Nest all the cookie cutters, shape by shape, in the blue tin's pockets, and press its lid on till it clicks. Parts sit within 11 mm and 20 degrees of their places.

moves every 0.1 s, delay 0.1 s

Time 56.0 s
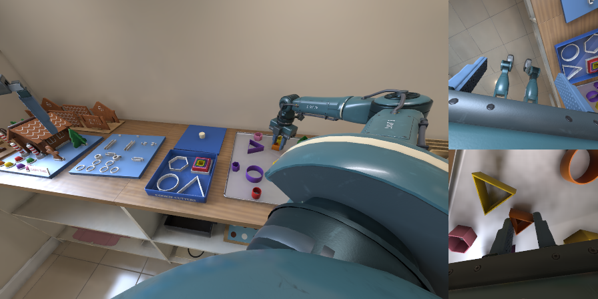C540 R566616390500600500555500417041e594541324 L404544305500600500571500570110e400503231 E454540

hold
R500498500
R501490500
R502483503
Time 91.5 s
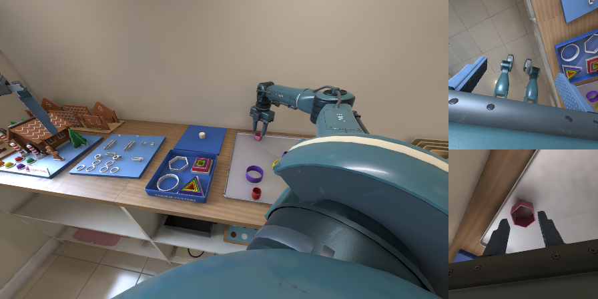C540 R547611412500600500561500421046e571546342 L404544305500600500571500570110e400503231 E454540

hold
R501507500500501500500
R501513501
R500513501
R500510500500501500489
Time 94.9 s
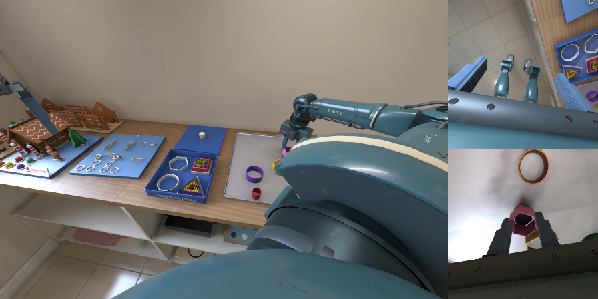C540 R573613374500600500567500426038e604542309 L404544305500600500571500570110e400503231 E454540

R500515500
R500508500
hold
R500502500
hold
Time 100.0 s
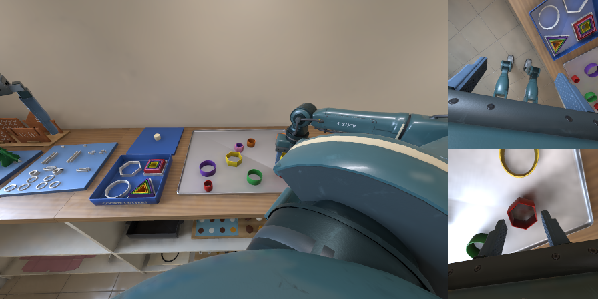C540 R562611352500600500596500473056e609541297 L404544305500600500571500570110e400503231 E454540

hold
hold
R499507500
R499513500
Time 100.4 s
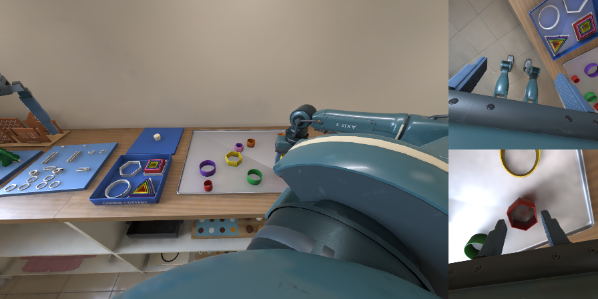C540 R561611352500600500596500474056e609541297 L404544305500600500571500570110e400503231 E454540

R500513500e499504503
R500510500500500501489
R500506500
hold
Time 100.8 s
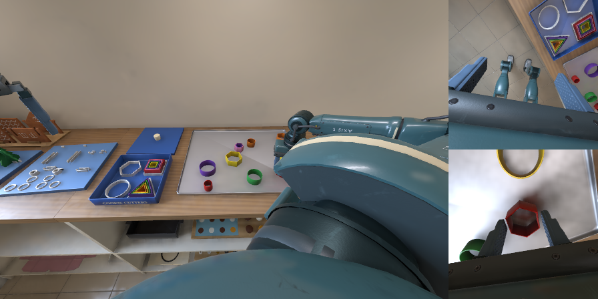C540 R561616352500600500596500474049e609541298 L404544305500600500571500570110e400503231 E454540

R500501500500500500496
hold
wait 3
R500490500
R498479502500501500500
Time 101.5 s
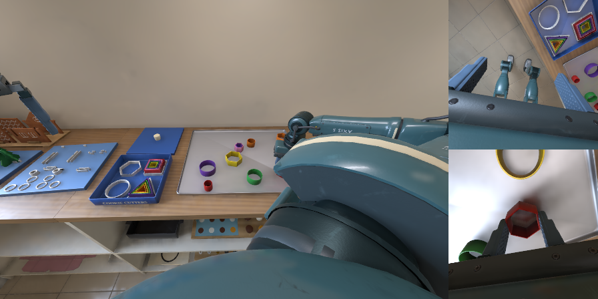C540 R561615352499600500596501474047e609541298 L404544305500600500571500570110e400503231 E454540

R490472509500503499500
R480472518500505499500
R470482527500507500500
R464492532500509500500e478506543
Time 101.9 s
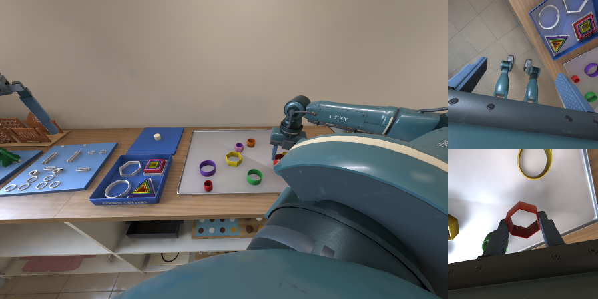C540 R553604360500600500594500467047e605541307 L404544305500600500571500570110e400503231 E454540

R462498534500510500500
R462500534500511500500
R462500533501510500500
R462501534501510500500
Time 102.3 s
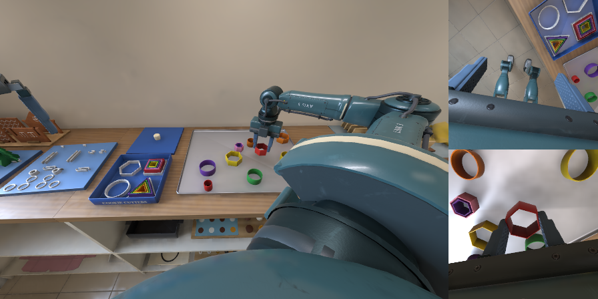C540 R537603375500600499588500452047e592543326 L404544305500600500571500570110e400503231 E454540

R463504533501510500500
R466506531501509500500
R473507524501507500500
R481508517501505500500e480499514
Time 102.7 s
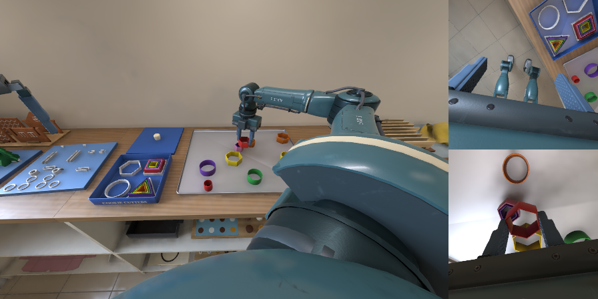C540 R522605388500600499580499441047e577545338 L404544305500600500571500570110e400503231 E454540

R491505509
hold
hold
hold
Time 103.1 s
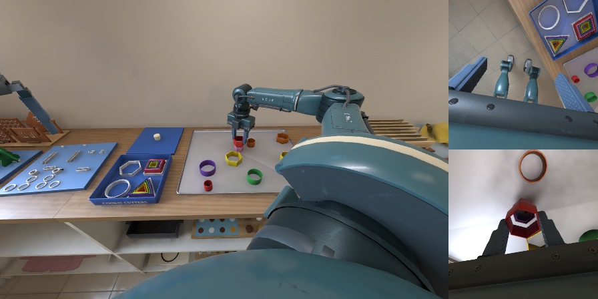C540 R520607391500600500579500439047e574544340 L404544305500600500571500570110e400503231 E454540

R501502499
R501506499
R500513499
R500519500
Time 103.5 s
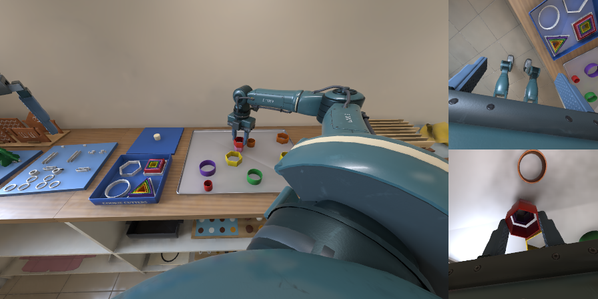C540 R520610390500600500579500439047e574545340 L404544305500600500571500570110e400503231 E454540

R500520500
R500516500
R500508500500499501500
hold
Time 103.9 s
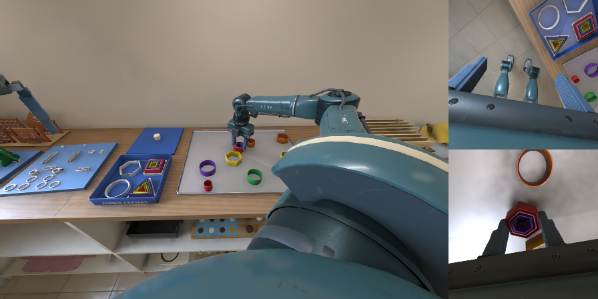C540 R520616391500600500580500439047e574546341 L404544305500600500571500570110e400503231 E454540

hold
R500501500500500499510
R500501500500500500509
R500501500
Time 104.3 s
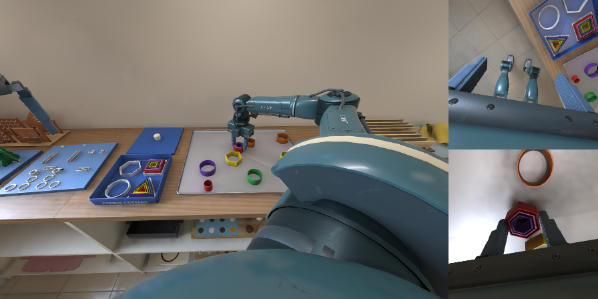C540 R520616390500600500580500440056e574546340 L404544305500600500571500570110e400503231 E454540

hold
R500498500
R502488501500501500500
R506478502500502500500
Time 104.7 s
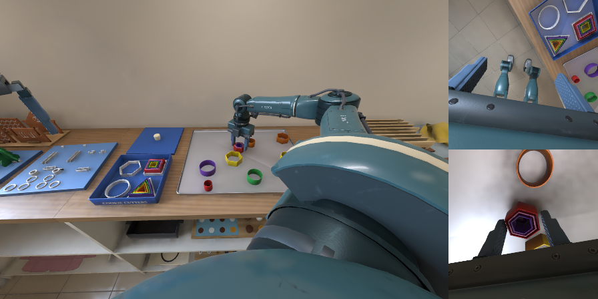C540 R520614391500600500579500439056e574546340 L404544305500600500571500570110e400503231 E454540

R522478507500506499500
R538484512500510499509
R545492515500514500500
R547497516500517500500
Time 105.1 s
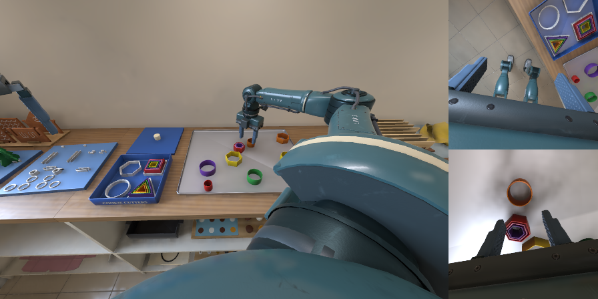C540 R534607395500600500570500429065e580544336 L404544305500600500571500570110e400503231 E454540

R549500516500518500500
R550500516500517500500
R552500517500516500500
R551500517500516499500
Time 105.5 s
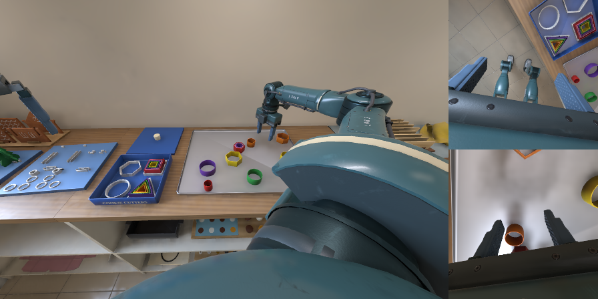C540 R557607402499600500549500413065e585544333 L404544305500600500571500570110e400503231 E454540

R546503515500515499500
R541505514500514500500
R533507511501511500500
R525508508501507499500
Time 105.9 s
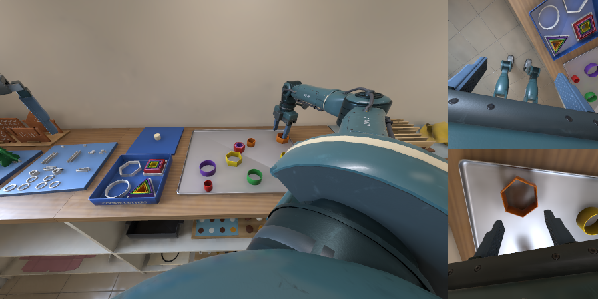C540 R575609407499600500529500404065e584545333 L404544305500600500571500570110e400503231 E454540

R514506504500504499500
hold
hold
hold
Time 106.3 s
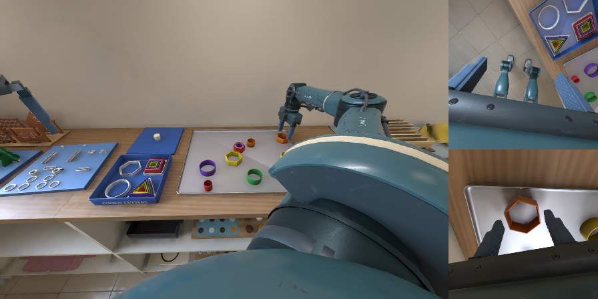C540 R579611408500600500526500403065e583545334 L404544305500600500571500570110e400503231 E454540

R499507500
R499514500
R499514500
R500509500500500500489
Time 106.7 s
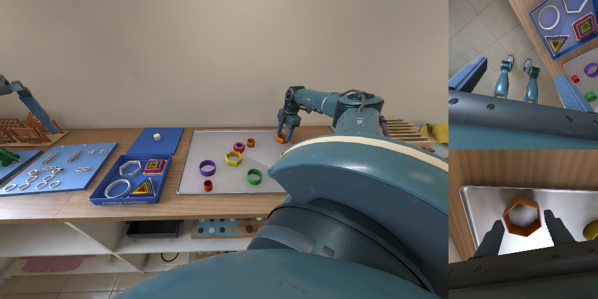C540 R579615408500600500526500403065e582546335 L404544305500600500571500570110e400503231 E454540

R500505500
R499503500
R499502500500500500496
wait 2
R500492500
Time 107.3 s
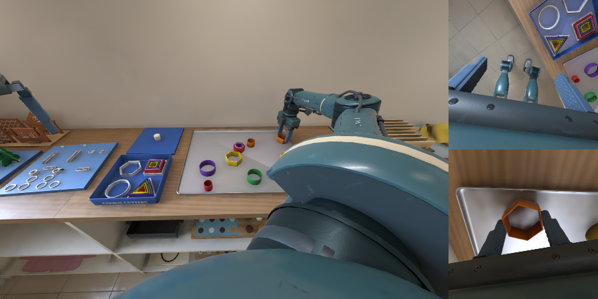C540 R579616408500600500526500403056e582546335 L404544305500600501571500570110e400503231 E454540

R498481500
R488472497500497500500
R477471493500493500500
R468480490500490500500
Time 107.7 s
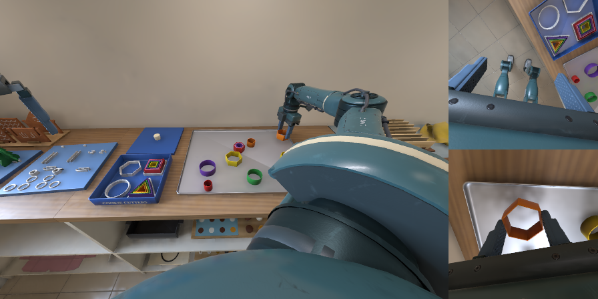C540 R575607407500600500529500404056e585544333 L404544305500600500571500570110e400503231 E454540

R463491488500487500500
R457497486500486500500
R454499485499485501500
R453501484499485501500
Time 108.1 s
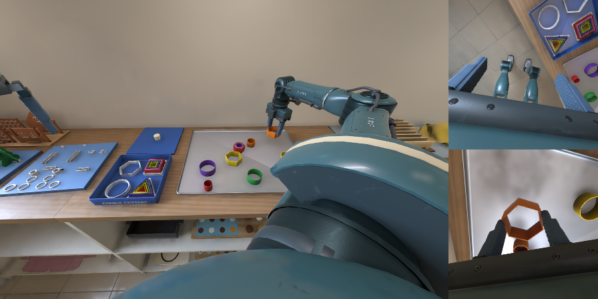C540 R558603402501600500547500412056e585544333 L404544305500600500571500570110e400503231 E454540

R452501484500485500500
R454500485500484500500
R455501485499484501500e487498509 Le500500501
R459503486499486501500
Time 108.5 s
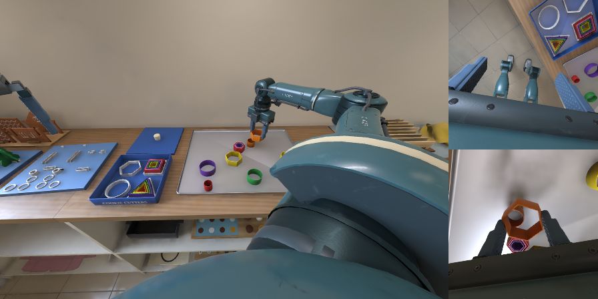C540 R537603395501600500567500426056e580544336 L404544305500600500571500570110e400503231 E454540

R463505488500488500500
R471509490500491500500
R478508493500494501500
R489505497
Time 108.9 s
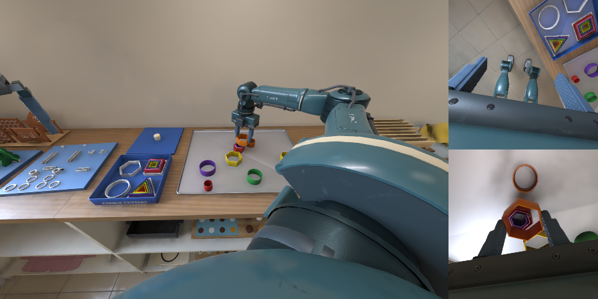C540 R522606391500600500579500438056e575544340 L404544305500600500571500570110e400503231 E454540

hold
R500500500500500500500
hold
hold
R501502500
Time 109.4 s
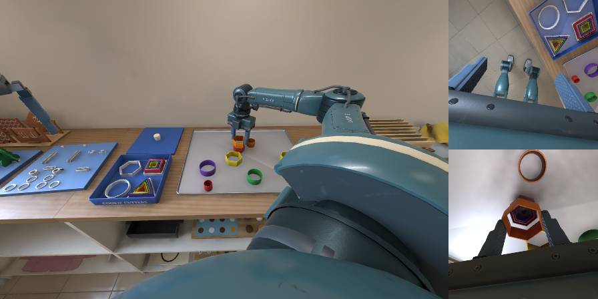C540 R520607390500600500579500439056e575545340 L404544305500600500571500570110e400503231 E454540

R501505500
R501513500
R500520500
R500520500
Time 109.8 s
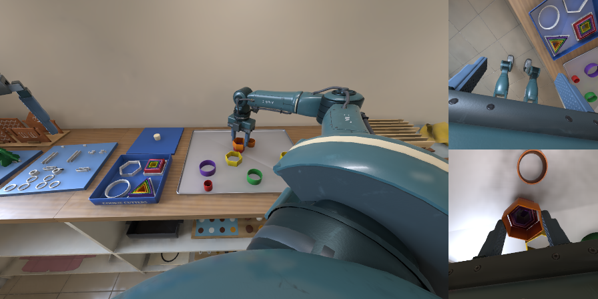C540 R520612391500600500579500439056e574546340 L404544305500600500571500570110e400503231 E454540

R500515500
R500508499
hold
hold
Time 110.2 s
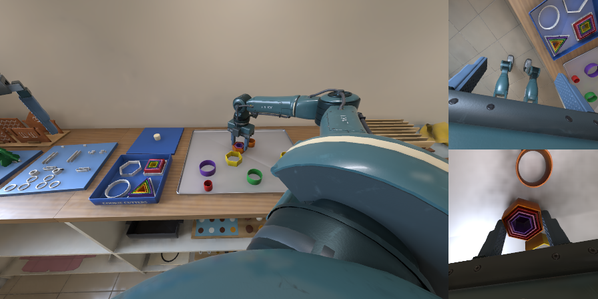C540 R520616390500600500579500439056e574546340 L404544305500600500571500570110e400503231 E454540

hold
R500502500500500500510
R500502500500500500509
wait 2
R500495500
